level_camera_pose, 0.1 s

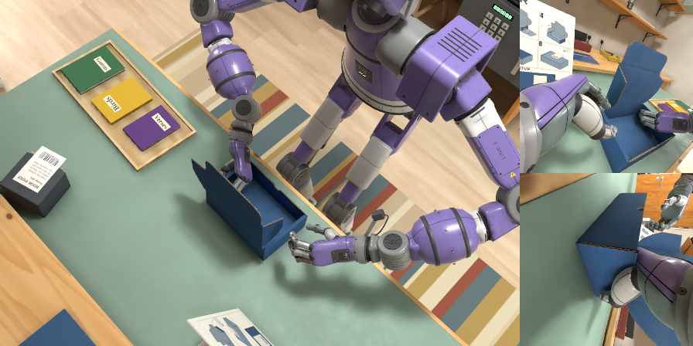R -2 1405 745, -68 56 -47, 59 4 -80, 5, tips 13 37 123, 20 56 124, 5 58 123, -12 57 121. L 197 1303 587, -51 56 65, 82 9 56, 33, tips 15 -22 124, 21 -70 125, 4 -71 125, -13 -71 121. Base. Camera 2167, 6 87 50, 100 -7 0
R499851436432556453559504420005t500500500i500500500m500500500r500500500 L549826397449556565582509556033t500500500i500500500m500500500r500500500 B500500500

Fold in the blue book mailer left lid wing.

R499853436431553451559503420000t505520492i500491497m500497499r500497499 L549826398455564562587516547031t500501500i500501500m500501500r500501500
